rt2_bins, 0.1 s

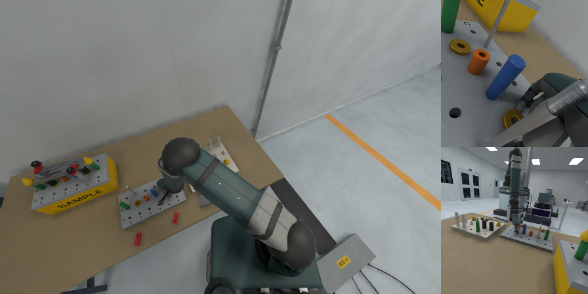R 344 483 16, -10 8 -99, 67 74 -1, 17, tips 17 24 106, 17 68 108, 6 44 67. Base. Head 0 54. Camera 13 173 898, 59 0 -81, 0 -100 0

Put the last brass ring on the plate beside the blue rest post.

0 128 128 128 128 128 128 215 128 127 129 127 129 129 128 128 128 128 128 128 128 128
